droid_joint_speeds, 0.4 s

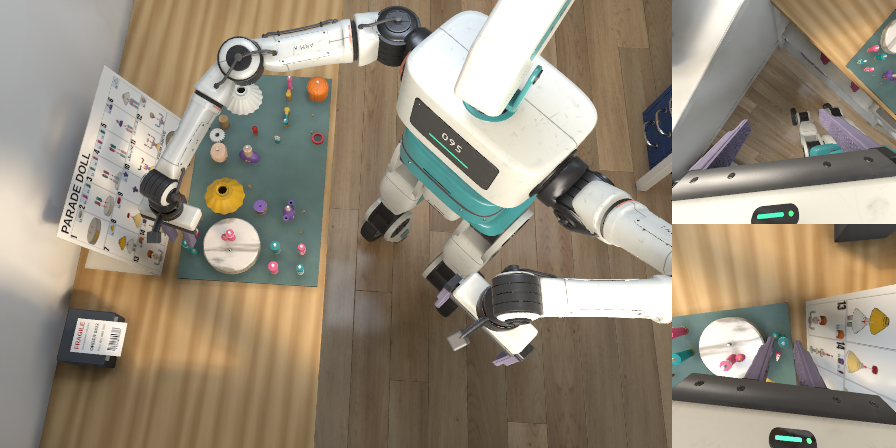R joints 88 37 -114 54 -74 63 -14, 609 -350 77, 9 5 -99, 47 -88 0, 37. L joints -18 133 41 113 -46 87 -136, 357 258 403, 0 0 -100, 0 -100 0, 128. Torso joints 391. Base. Camera 663 206 1436, -24 -23 -94, -73 69 2

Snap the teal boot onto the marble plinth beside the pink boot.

[-0.14, -0.06, 0.01, -0.12, 0.00, -0.10, 0.00, 0.71, 0.00, 0.00, 0.00, 0.00, 0.00, 0.00, 0.00, 0.00, 0.000, 0.000, 0.000, 0.000]
